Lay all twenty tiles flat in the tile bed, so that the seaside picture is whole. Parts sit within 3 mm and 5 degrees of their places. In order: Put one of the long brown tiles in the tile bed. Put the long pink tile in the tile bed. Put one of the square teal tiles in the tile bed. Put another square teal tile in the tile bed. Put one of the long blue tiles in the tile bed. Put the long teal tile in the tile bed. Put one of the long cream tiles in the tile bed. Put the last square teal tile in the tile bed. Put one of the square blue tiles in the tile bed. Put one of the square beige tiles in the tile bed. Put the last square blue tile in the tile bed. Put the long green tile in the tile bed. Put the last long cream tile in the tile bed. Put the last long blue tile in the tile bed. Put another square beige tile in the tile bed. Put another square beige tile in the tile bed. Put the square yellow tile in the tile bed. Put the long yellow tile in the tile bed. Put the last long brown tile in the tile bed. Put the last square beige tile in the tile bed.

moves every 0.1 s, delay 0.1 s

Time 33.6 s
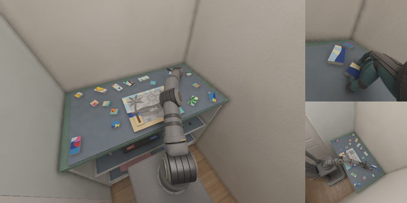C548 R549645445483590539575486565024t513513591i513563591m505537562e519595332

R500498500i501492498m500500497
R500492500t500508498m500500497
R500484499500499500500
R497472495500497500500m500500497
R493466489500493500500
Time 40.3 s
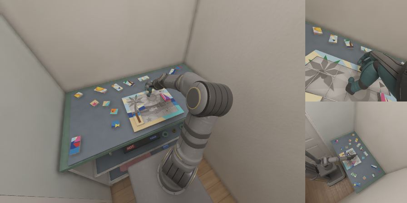C548 R488633387460591492479499598030t513510591i513569592m505536562e534556296

R521503576492520497500
R521505573492520498500
R520509568492519498500
R515513552494514499500
R509516535496509499500
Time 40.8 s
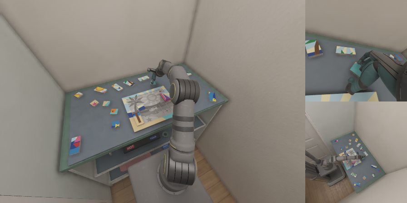C548 R497634418461592491507513599030t513510591i513569592m505536562e526570318

R505515517499505500500
R502512507
R501507502
hold
hold
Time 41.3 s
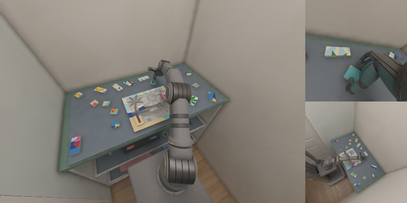C548 R498639424461592492513514598030t513510591i513569592m505536562e524579325

hold
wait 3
R500503500
R500506499
R501512499499500500500
R501515499
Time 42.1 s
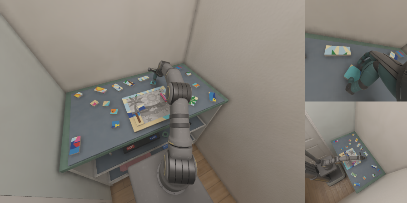C548 R498641424461592492513514598030t513510591i513569592m505536562e524579325

R501514499
R500509500
hold
hold
hold
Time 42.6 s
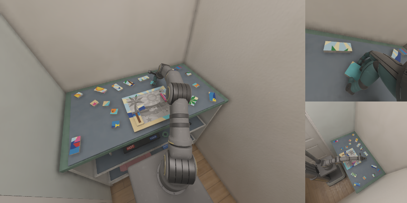C548 R499645424461591491513515598030t513510591i513569592m505536562e524581326

Rt500502500i500498500
Rt501507500i501493500
Rt500504500i500499499
Rt500504499i500496499m500500499
Rt500499499i500498499m500500501
Rt500502499i501494499m500500499
Rt500506499i501492498m500500497
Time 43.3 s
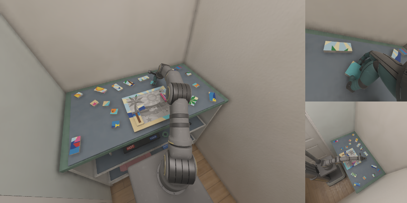C548 R499645424461592491513515598024t513514591i513565591m505536562e524581326

Rt500508499m500500497
R500498500i501492498m500500497
R500492500t501509498m500500497
R500484499
R501472496500497499500m500500497
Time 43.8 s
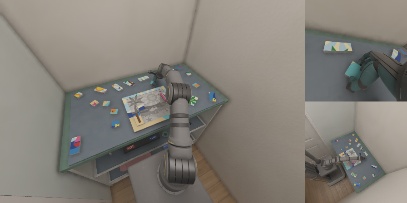C548 R499645424461591491513515598024t513513591i514563591m505537558e524581326

R502466490500493499500
R504472477500482500500
R505484465500471500500m500500498
R507494454500462500500
R507497449500458500500
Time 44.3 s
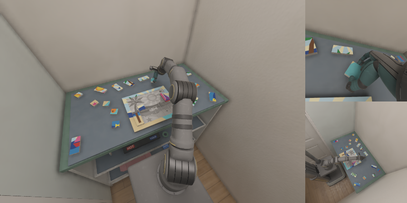C548 R500634417463592485496515599024t513514591i513563591m505537555e528575322

R507499446499456501500m500501499
R507499445499455501500
R507500445499455501500
R507500445499455500500
R506500445499455500500
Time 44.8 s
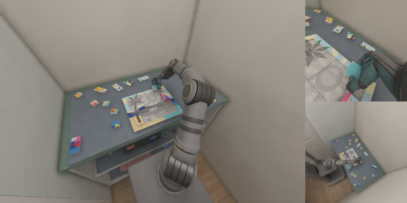C548 R503634394480592466438515577024t513514591i513563591m505537553e539570315

R506499445499455500500
R506499444499455500500
R507500444499455500500
R507500444499455500500
R507501444498455500500
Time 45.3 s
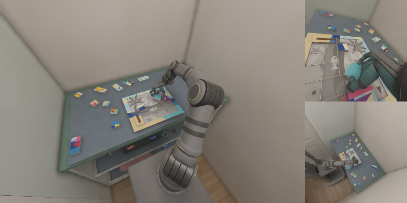C548 R507634370505592461404515523024t513514591i513563591m505538553e541567311

R506503445498457500500e498488485
R506505449499460500500e497488485
R505508461499470500500
R503509475499480500500
R501509488499490500500
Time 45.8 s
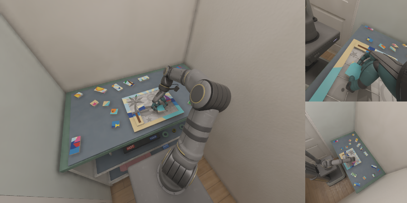C548 R511635348527592470408515464024t513514591i513563591m505538553e540562304

R501508496
R500505499
R500503500
hold
hold
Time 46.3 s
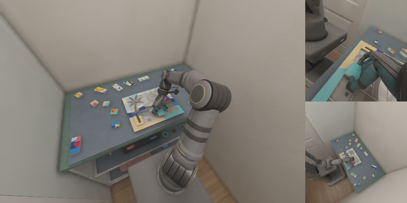C548 R511638345530591472412515456024t513514591i513563591m505538553e540562304

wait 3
R500501501
R501503501
R501506501
R501509500
R501508500500499500500
